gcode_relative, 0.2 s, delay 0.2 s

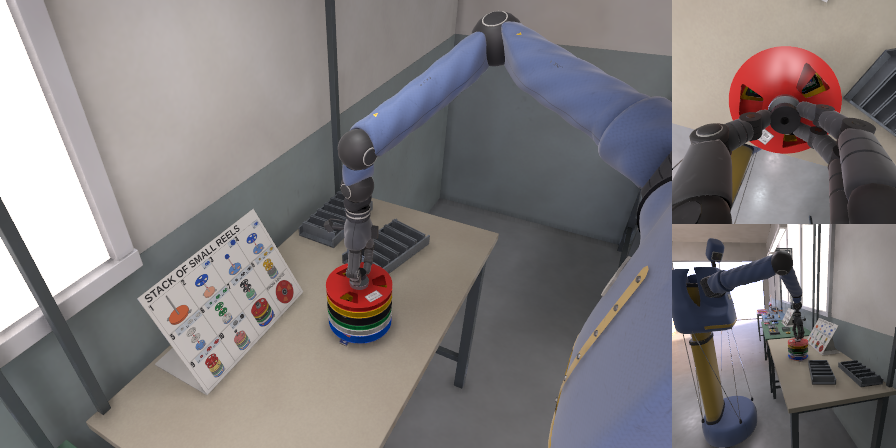R 695 -224 191, 0 1 -100, 27 -96 -1, 28, tips 0 -27 176, 15 26 178, -15 23 178. Base. Camera 208 611 1040, 45 -68 -58, -85 -52 -4

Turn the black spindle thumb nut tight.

G91 G1 X-0.2 Y-0.1 Z-0.9 A0.1 B0.1 C-20.6 S13.3
